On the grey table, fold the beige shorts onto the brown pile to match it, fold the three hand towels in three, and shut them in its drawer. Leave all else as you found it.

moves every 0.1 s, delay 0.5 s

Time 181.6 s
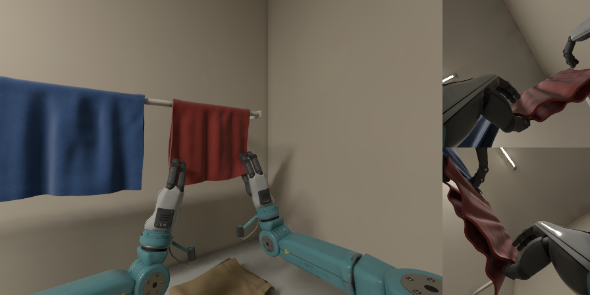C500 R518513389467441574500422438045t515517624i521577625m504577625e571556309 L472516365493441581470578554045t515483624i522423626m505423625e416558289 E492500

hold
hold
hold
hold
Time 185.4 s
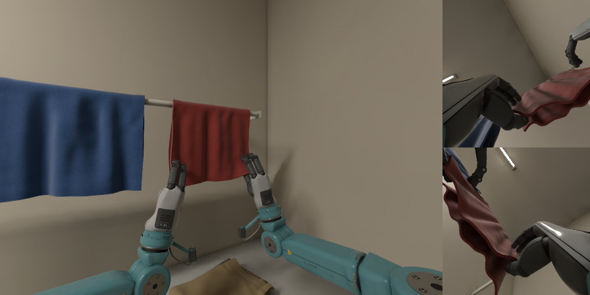C500 R518514389467442574500422438029t515524625i521569625m504569625e571556309 L472517365493441581470578554029t515476624i522432626m504432626e416559289 E492500

R500502502t500505500i500495500m500495500 L499502502t500495500i500506500m500506500
R500503502t500505500i500495500m500495500 L499502501t500495500i500506500m500506500
R500503502t499505500i500495500m500495500 L499502501t500495500i500506500m500506500
R500502501t499505500i500495500m500495500 L499502502t500495500i500507499m500506499
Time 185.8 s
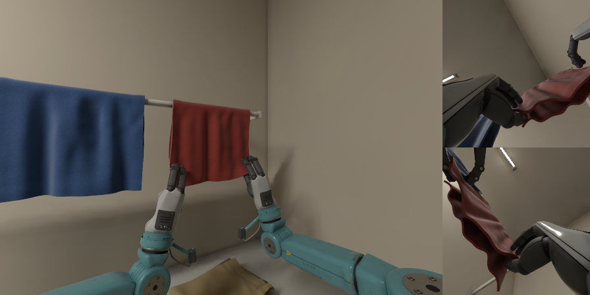C500 R518515390467442574500421438018t516530625i521563625m504563625e570557309 L472518366494442581470578554018t515472624i522439626m504438626e416559289 E492500

R500501501t500505500i500494500m500495500 L499502502t500495500i500507499m500506500
R500501501t500506500i500494500m500495500 Lt500495500m500506500
Rt500507500i500493499m500494500 L500501500t500493500
Rt500508499i500493498m500494499 Lt500491498i499506498m500504498
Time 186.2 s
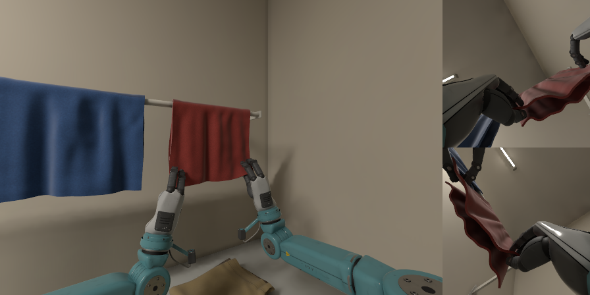C500 R518516391467442574500421438006t516536625i521557626m504557625e569557309 L472519366494441581470578554006t515466624i522446626m504446626e417560289 E492500

Rt501511496i500491497m500496498 Lt502476491i497515493m501509495
Rt502525490i498482493m501491495 Lt504464483i496523488m502513492
Rt504537482i497475488m501488493 Lt505460480i495525486m502514492
Rt504539480i495474487m501487493 Li493524487
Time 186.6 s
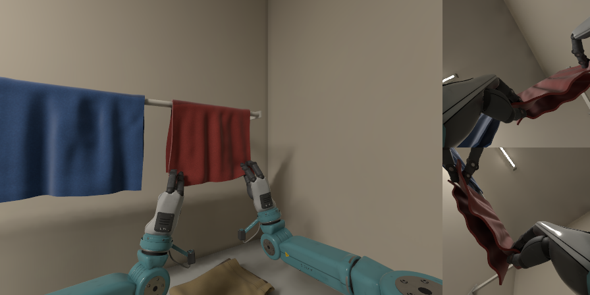C500 R518516391467442574500422438000t515538626i521554627m504552626e568558309 L472519367494441581470578554000t515466626i522450626m504451627e417560289 E492500

Rt503539480 Lt505462481i495525487
Rt504539480i495475487
hold
hold
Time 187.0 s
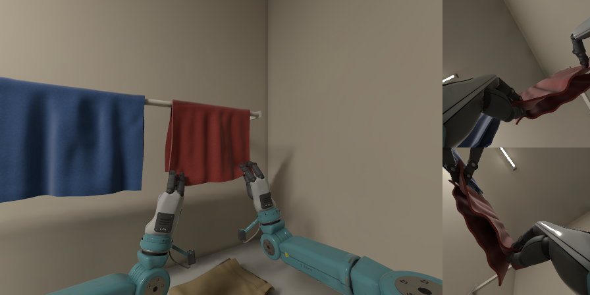C500 R518516391467442574500421438000t516540626i523550626m502547625e568558309 L472519367494441581470578554000t514463625i522450625m503453625e417560289 E492500

hold
hold
hold
B499500500
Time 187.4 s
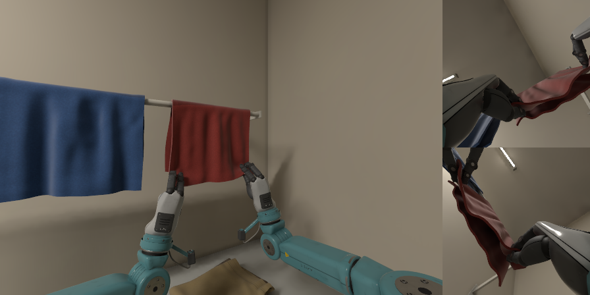C500 R518516391467442574500422438000t517540625i523550626m508548625e568558309 L472519367494441581470578554000t514464625i522451625m504454625e417560289 E492500

B492498500
B479496500
B466493500
B455491500
B447490500
B443489499
